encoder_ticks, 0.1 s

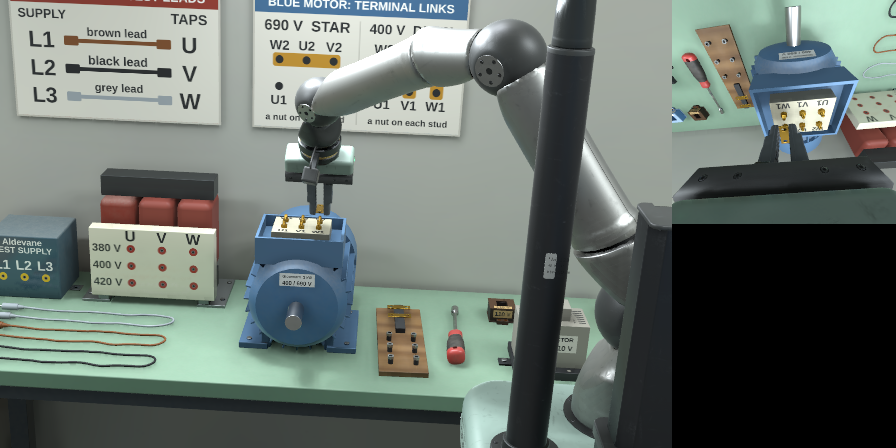R joints -81 28 -30 91 -8 50 60, 409 457 264, 42 0 -91, 0 100 0, 13. Torso joints 513. Camera -1182 352 800, 94 5 -34, 6 -100 4
1127,2362,1703,3087,1952,2618,2728,13,513

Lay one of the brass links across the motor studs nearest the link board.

1114,2369,1685,3091,1965,2612,2721,0,514
